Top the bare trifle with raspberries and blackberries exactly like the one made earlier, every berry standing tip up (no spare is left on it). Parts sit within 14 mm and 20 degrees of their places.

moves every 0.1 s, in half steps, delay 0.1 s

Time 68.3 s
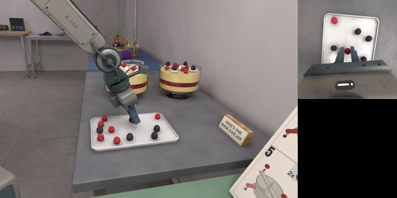C522 R491581407536592518545500411020e410470368

R485422588502472498500
R483428592502468498500
R483430596502466498500
R482434598502466500500
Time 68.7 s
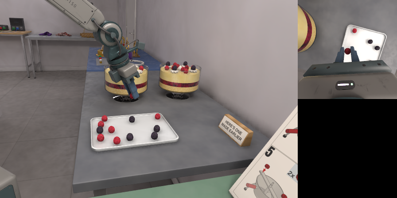C522 R488565424533591525560500420020e405468368

R482438600502466500500
R480444604502466500500
R480448606502466498500
R481454608502468498500
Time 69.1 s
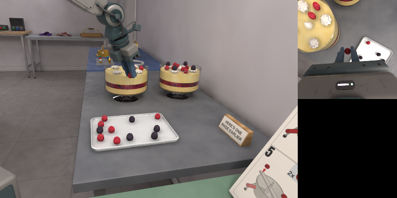C522 R484552444526591533577501436020e406470371

R479460609502468498500
R479470613502468500500
R477482613502468500500
R479498611502470500500
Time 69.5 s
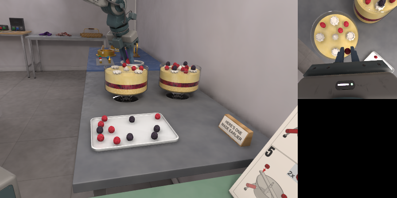C522 R480544466519590538590500456020e411474380

R480510602502474498500
R484518586502484498500
R488522563
R493516535502498500500
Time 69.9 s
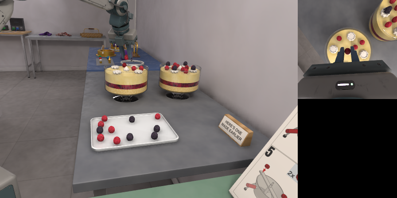C522 R476545487512590542596500472020e417483391

hold
hold
hold
hold
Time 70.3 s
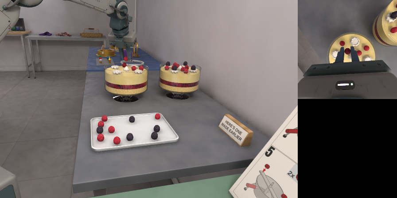C522 R475547491512590542596500473020e418486395

R498518500
R496536498
R496544498
R498536500
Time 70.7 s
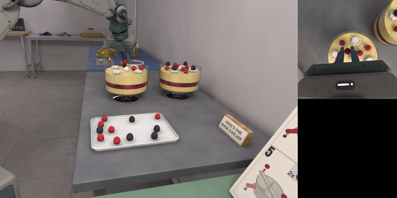C522 R475552491512590542596500473020e418486395

R498524500
R498514500500500500509
R500506500
hold
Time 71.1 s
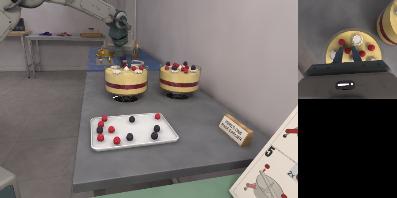C522 R474556491512590542596500473029e419486395

hold
hold
hold
R500474498
R499448490500502500500
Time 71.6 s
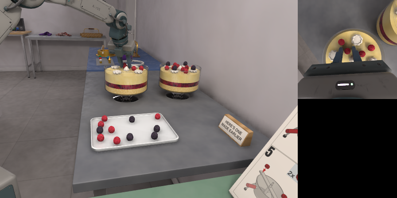C522 R474556491512590542596500473029e419486395

R497440454500504500500
R496456414500508500500
R497474388498518502500
R498488382498526502500
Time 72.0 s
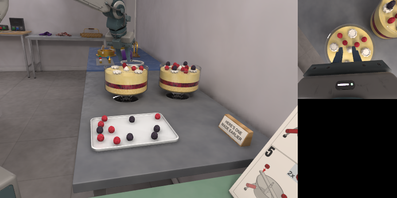C522 R474546480514590542595500469029e415480388

R498504382498530502500
R498516380498532502500
R496524382496532502500
R497532386496532502500
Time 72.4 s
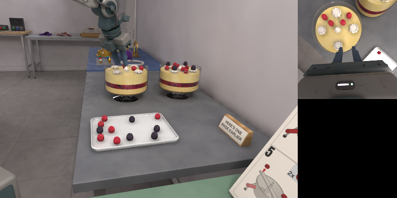C522 R474547456521590538586501449029e405470374

R499540388496532502500
R499546390498532502500
R497552392498532500500
R498556394498532500500
